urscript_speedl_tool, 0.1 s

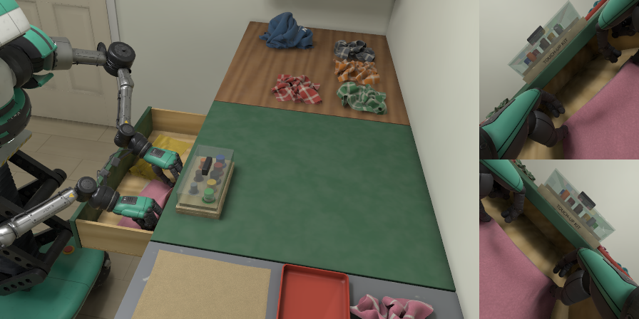R -200 898 852, 40 91 -7, 92 -40 5, 22, tips 15 29 125, 24 65 126, 7 65 125, -10 40 66, -21 39 59. L -163 899 1039, 40 91 -7, -85 40 35, 23, tips 15 -28 124, 24 -66 125, 7 -66 125, -10 -40 66, -21 -39 60. Base. Camera 1643, 3 60 80, 100 -5 0

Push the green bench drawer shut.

speedl(in_tool([-0.004, 0.020, 0.001, -0.15, 0.04, 0.03]), a=5) # right
rq_move(197) # right
set_thumb([0.000, 0.000, 0.000]) # right
set_index([0.000, 0.000, 0.000]) # right
set_middle([0.000, 0.000, 0.000]) # right
set_ring([0.000, 0.000, 0.000]) # right
set_little([0.000, 0.000, 0.000]) # right
speedl(in_tool([-0.002, -0.012, -0.003, 0.16, -0.02, 0.00]), a=5) # left
rq_move(194) # left
set_thumb([0.000, 0.000, 0.000]) # left
set_index([0.000, 0.000, 0.000]) # left
set_middle([0.000, 0.000, 0.000]) # left
set_ring([0.000, 0.000, 0.000]) # left
set_little([0.000, 0.000, 0.000]) # left
set_base([0.000, 0.000, 0.00])
